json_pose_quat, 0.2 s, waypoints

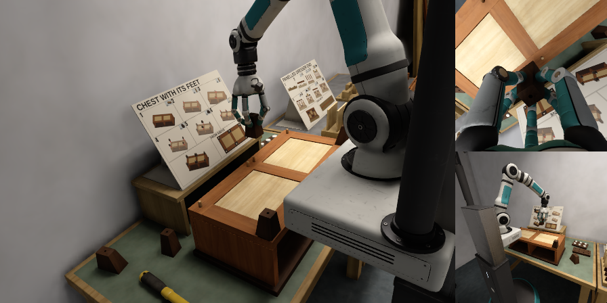R 492 -115 1051, -12 11 -99, 99 6 -12, 32, tips 0 -26 146, 24 -8 146, 12 20 145, -12 20 145, -21 -7 146. Base. Camera -134 651 1457, 62 -63 -46, -75 -66 -11
{"arm": {"position": [0.492, -0.115, 1.051], "rotation": [0.083, -0.686, -0.723, 0.003], "gripper": 0.032, "thumb": [0.000, -0.026, 0.146], "index": [0.024, -0.008, 0.146], "middle": [0.012, 0.020, 0.145], "ring": [-0.012, 0.020, 0.145], "little": [-0.021, -0.007, 0.146]}, "base": [0.000, 0.000, 0.000]}

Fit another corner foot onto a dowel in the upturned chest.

{"arm": {"position": [0.524, -0.234, 1.043], "rotation": [0.081, -0.693, -0.716, 0.006], "gripper": 0.018, "thumb": [0.000, -0.005, 0.134], "index": [-0.006, 0.001, 0.126], "middle": [0.013, -0.005, 0.134], "ring": [-0.013, -0.006, 0.133], "little": [0.008, 0.002, 0.126]}, "base": [0.000, 0.000, -0.001]}
